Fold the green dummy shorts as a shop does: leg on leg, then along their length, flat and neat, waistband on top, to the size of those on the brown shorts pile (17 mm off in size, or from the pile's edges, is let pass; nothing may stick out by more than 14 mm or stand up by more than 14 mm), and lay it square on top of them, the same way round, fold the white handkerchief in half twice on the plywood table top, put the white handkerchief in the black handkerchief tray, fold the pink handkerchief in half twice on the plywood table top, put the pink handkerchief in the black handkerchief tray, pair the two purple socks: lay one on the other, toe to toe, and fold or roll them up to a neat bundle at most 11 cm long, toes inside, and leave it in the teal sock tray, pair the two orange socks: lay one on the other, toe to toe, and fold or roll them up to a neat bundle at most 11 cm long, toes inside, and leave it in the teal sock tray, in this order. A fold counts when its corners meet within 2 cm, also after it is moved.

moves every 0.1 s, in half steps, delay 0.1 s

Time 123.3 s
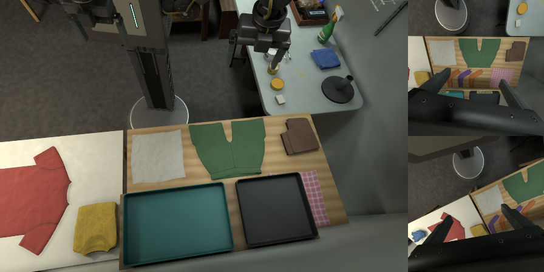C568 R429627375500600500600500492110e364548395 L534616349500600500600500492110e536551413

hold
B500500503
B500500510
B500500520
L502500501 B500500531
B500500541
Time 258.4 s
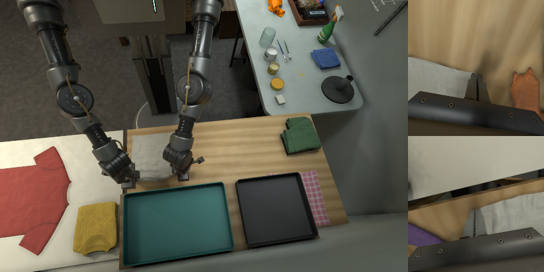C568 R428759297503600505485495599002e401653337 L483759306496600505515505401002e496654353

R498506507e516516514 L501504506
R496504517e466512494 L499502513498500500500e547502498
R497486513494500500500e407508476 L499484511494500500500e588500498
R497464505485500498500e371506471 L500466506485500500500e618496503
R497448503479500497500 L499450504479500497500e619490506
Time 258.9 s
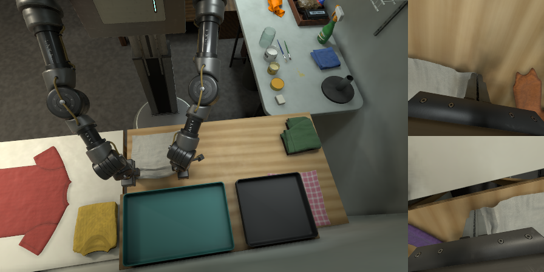C568 R428757299503600502485498599002e396656337 L483757308497600502515502401002e504654353

R498448515478500495500 L496450516479500497500
R496454526479500497500 L496452524479500497500
R497458528481500497500 L495456528481500499500
R495460530483500496500 L493460531484500500500
R496464532484500496500e454490497 L494464533485500500500
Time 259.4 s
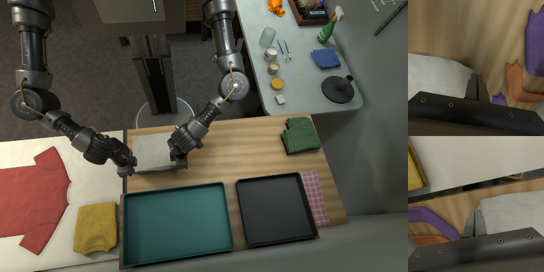C568 R427745304505599484486517598002e371656335 L482745313499599483515484402002e528652355

R494468534485500498500e462490497 L495468536483500498500
R493472539485500498500e469496502 L493472539483500498500
R494476541485500498500 L494476543483500498500
R493480543483500498500 L493480543483500496500
R493482545483500498500 L493484545483500496500
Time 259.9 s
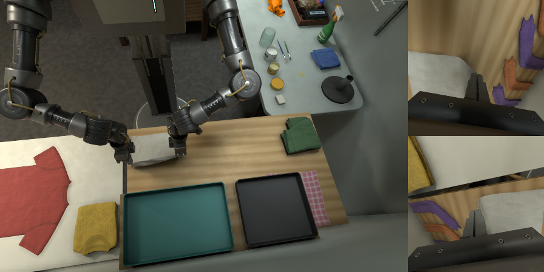C568 R426738313508595470486531594002e361655336 L481738322500595469515469406002e538652358

R493486545483500498500 L493486545485500498500
R494490547483500498500 L493490545485498498500
R494498547483502498500 L494498547483498496500
R494504547483502498500 L494504547483500496500
R494508547483500498500 L493506545483500496500
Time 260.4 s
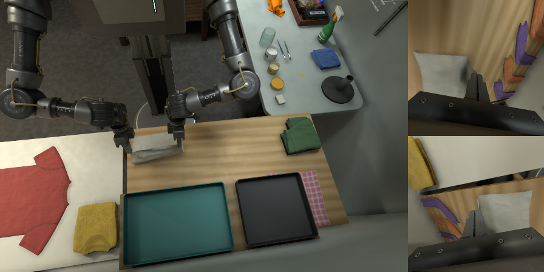C568 R424735325509589456488545589002e359659339 L479735334502589455514455412002e539656361

R494510547483500498500 L493510545483500498500
R493512543483500498500e505548534 L493514545483500498500
R493516543483500498500e495554545 L493518543483500498500e477564541
R494520541483500498500e491542537 L492520541483500498500e490580565
R493524539483500498500e502518514 L492522539483500496500e498562556
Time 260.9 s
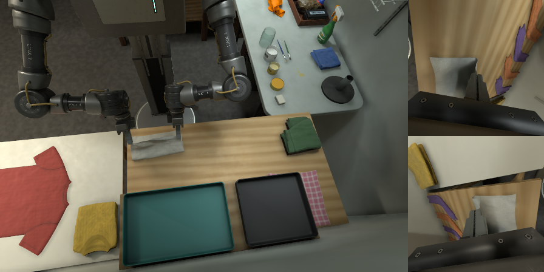C568 R423738336511582444489557581001e359669346 L477738345503582443513443419002e534666367

R493530537483502498500e525498494 L495530536481498497500e488524518
R494534534483500498500 L496534534483498498500e473496482
R495536528483500498500 L497536530483500498500e460490473
R494538526485500498500 L496538526485500498500
R496540524485500498500 L496540524485500498500
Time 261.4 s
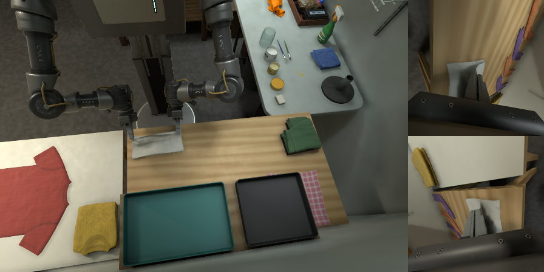C568 R421746345512572432490569572001e366671346 L476746353505572431513431429002e530673371

R495540522485500498500 L495540522485500498500
R498534515487502499500 L498534517489500497500
R499526511492502500500 L499526511491500498500
R499514504496500499500
hold
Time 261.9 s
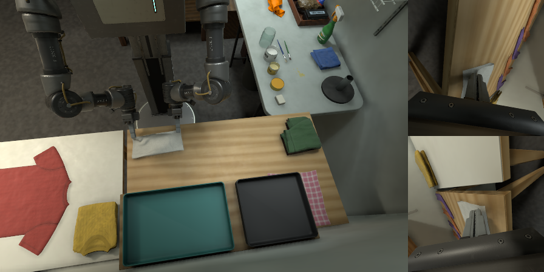C568 R421754349512564424491577564001e378675349 L476755358506564424511423437002e517676370

L500500500
hold
hold
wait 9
R499504504 L500504502
R500506506500500500510 L499506504500500500510
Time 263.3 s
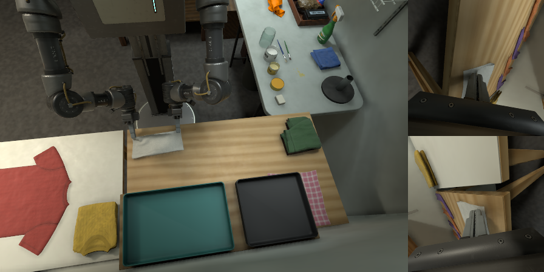C568 R421755349513564424491577564001e379675349 L476755358507564424511424437002e517676370

R500504506500500500507 L499504504500500500507
R500500502500500500509 L500500502500500500512
R500498500 L500498502
R499498502 L500498502
R497498511507500502500 L499498511509500502500
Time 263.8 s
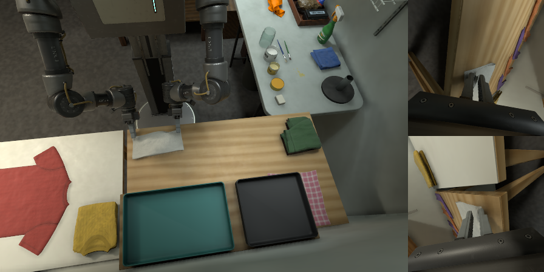C568 R420755350513564425491577564015e379675350 L476755358506564424511424437014e516676370

R497500521515500502500 L497500519515500502500
R496500526519500503500 L496500524519500501500
R496500526519500503500 L496500526519500503500
R498494525519500503500 L498492525519500503500
R498486523519500501500 L496486524519500501500
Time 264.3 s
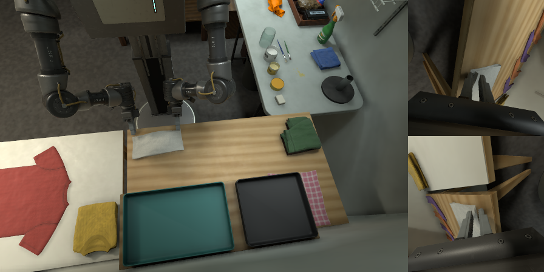C568 R420755355511574434490567573015e374676350 L475755363505574433513433427014e521676371

R498482523519500501500 L496482524519500501500
R499480519517500502504 L497480519517500504504
R502474508519498503500 L500474506517500504500
R505468495519498503508 L500470492519502503508
R510468489519498501500 L498468486517502504500e545548610
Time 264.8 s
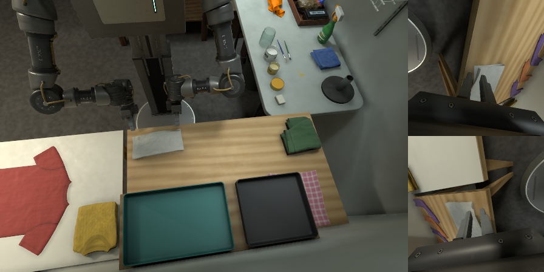C568 R420750359510584447488554584023e359680357 L474750367504584446514446417022e534682382

R507472488515500500500 L501472487516500504500e522556625
R512474489512500499500 L497474488511500503500e487562635
R507474488510500499504e501562646 L501474487511500501504e454564642
R507474488511500501500e536560662 L500472485511500501500e412562649
R501474487511500501500e574552667 L505472486511500501500e377552639
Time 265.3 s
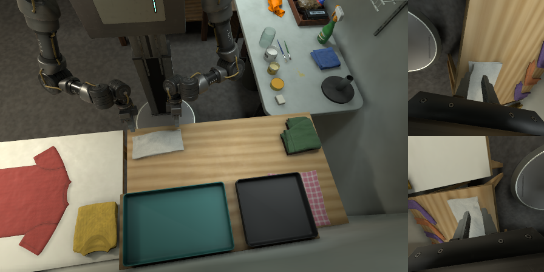C568 R422744356509591459487542590027e350696389 L475744364501591458514458410026e536696415

R498476490513500503500e606538654 L508474490513500501500e358536613
R495484495509502504500e586518600 L509484496510498499500e394516569
L506492499e449504528
Le492500502
R503498495500500500500
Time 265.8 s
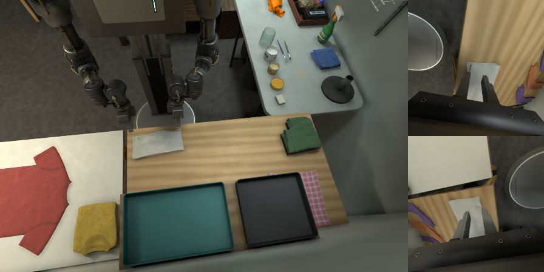C568 R421740354507594466487534593027e368704420 L477740363501594466514466407026e509704440

hold
hold
hold
hold
hold
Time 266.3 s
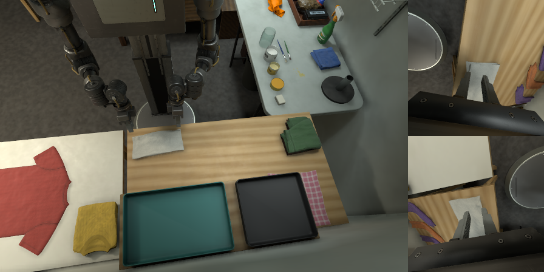C568 R421740354508594467486534593027e368704420 L476740363501594465515466407026e510704439

R500502498 L497500497
hold
hold
R502500500 L500500500
hold
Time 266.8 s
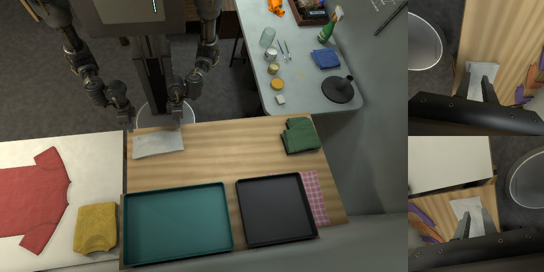C568 R421740354508594467487534593027e368704419 L476740362501594466515466407026e510704439

hold
R490494494 L501516489509500502492
R479490489 L501530481515500502484
R473488484 L500538477519500503500
R475488484 L502534477519502501500
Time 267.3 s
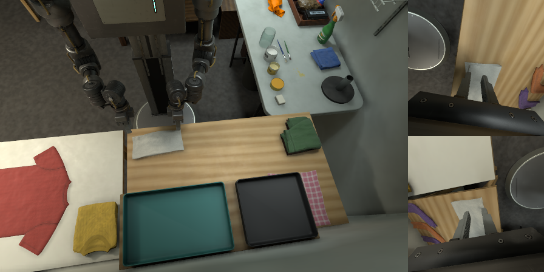C568 R419739352508594467487534593027e370704422 L476744359500596472515472405016e505704438

R485492489 L500522485e478498485
L500508494504500501500e513500501
R498498500 Le532500512
Le533500514
Le534500512
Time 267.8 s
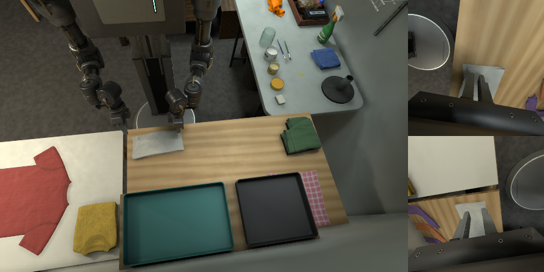C568 R416738351508594467487534593027e374704425 L476748357499598479515480403009e502704435

Le531500509
Le528498505
Le526500504
Re476500496
Re452498490
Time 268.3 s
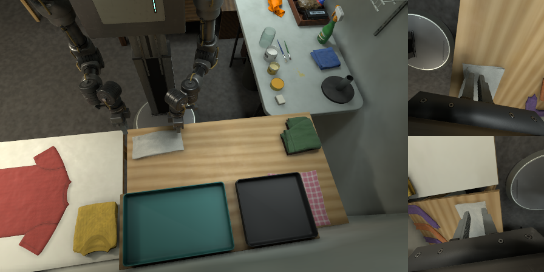C568 R416738350508594467487534593027e374704425 L476748357499598479515479403009e509704437

Re438496483
Re439494481
Re443494478
Re446492475
Re449490470
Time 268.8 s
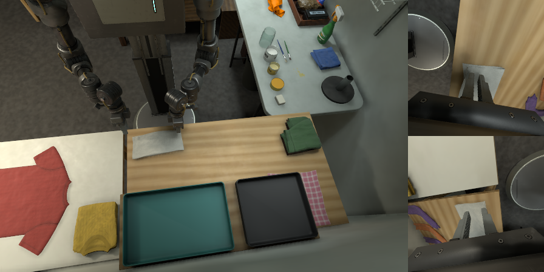C568 R416738351507594467487534593027e360703421 L476748357499598479515479403009e510704437

Re453490469
Re458490465
Re464488464
Re467486461
Re471488458
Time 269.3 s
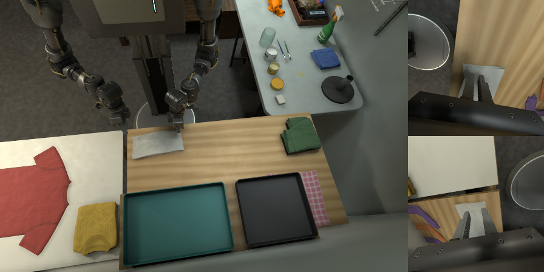C568 R416738351508594467486534593027e349700413 L476748357499598479515479403009e509704437

Re474488457
Re481488457 L500500500500500500490
R492496494 L500510492506500500500
R481492488e495500505 L502526483515500502500
R462488479e501506535 L499540490517500502500
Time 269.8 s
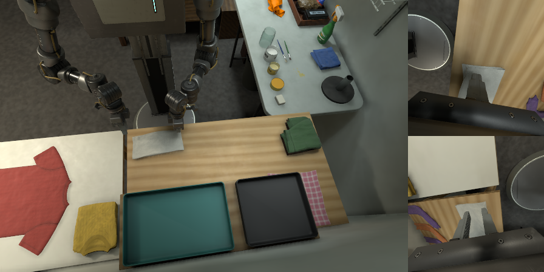C568 R415737350508594467486534593027e344697404 L476749356499598482515482403000e508704437

R443486471 L499546504515500502500
R435488473 L500536515511500501500
R439492481 L498518517
R440494482 L498506517
R438494483 L498504517
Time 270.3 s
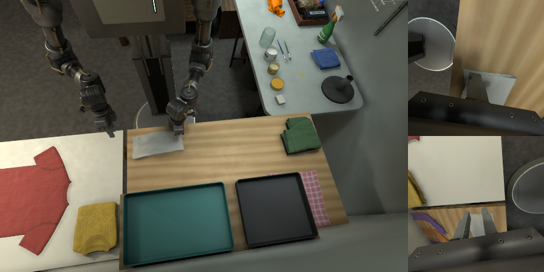C568 R401735344508594467486534593027e348700417 L476757357497600491515492401000e502704434

R442496482 L498506515
R446498481 L497508513
R448500482 L499506511
R451502488
R454502491 L501484504
